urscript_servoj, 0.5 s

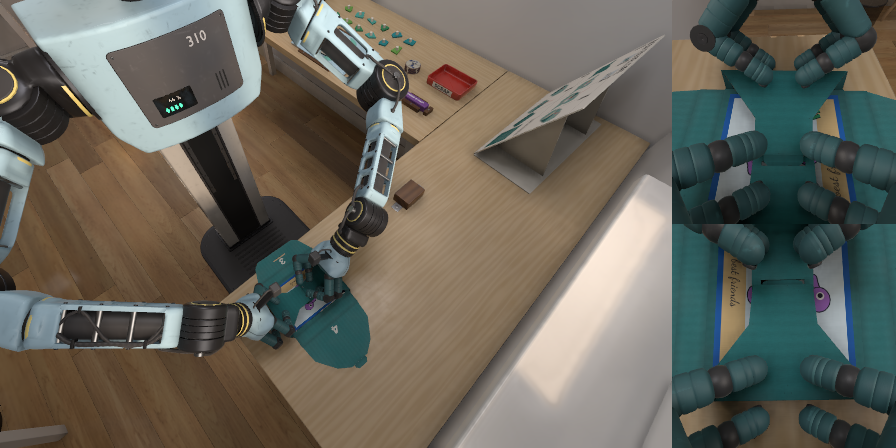R joints 66 50 -92 98 92 -51 43, 458 -118 14, 2 47 -88, 100 -4 0, 18, tips 19 -17 109, 19 17 109, -19 17 109, -19 -17 109. L joints 54 30 -80 84 -78 43 -150, 460 -46 26, -2 -76 -64, -100 3 0, 18, tips 19 17 109, 19 -17 109, -19 -17 109, -19 17 109. Torso joints 664. Base. Camera 658 -131 694, -37 33 -87, 66 75 0
servoj([1.1529, 0.8707, -1.6095, 1.7030, 1.6126, -0.8860, 0.7532]) # right
rq_move(214) # right
set_thumb([0.019, -0.017, 0.109]) # right
set_index([0.019, 0.017, 0.109]) # right
set_middle([-0.019, 0.017, 0.109]) # right
set_ring([-0.019, -0.017, 0.109]) # right
servoj([0.9350, 0.5234, -1.4048, 1.4666, -1.3558, 0.7477, -2.6248]) # left
rq_move(214) # left
set_thumb([0.019, 0.017, 0.109]) # left
set_index([0.019, -0.017, 0.109]) # left
set_middle([-0.019, -0.017, 0.109]) # left
set_ring([-0.019, 0.017, 0.109]) # left
set_torso([0.664])
set_base([0.000, 0.000, 0.0000])

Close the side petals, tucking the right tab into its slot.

servoj([1.1531, 0.8668, -1.6080, 1.6948, 1.6180, -0.8890, 0.7478]) # right
set_thumb([0.019, -0.018, 0.109]) # right
set_index([0.019, 0.018, 0.109]) # right
set_ring([-0.019, -0.017, 0.108]) # right
servoj([0.9175, 0.5091, -1.3996, 1.4341, -1.3421, 0.7469, -2.6603]) # left
rq_move(212) # left
set_thumb([0.019, 0.017, 0.110]) # left
set_index([0.019, -0.017, 0.110]) # left
set_middle([-0.019, -0.019, 0.111]) # left
set_ring([-0.019, 0.020, 0.113]) # left
set_base([0.000, 0.000, -0.0004])
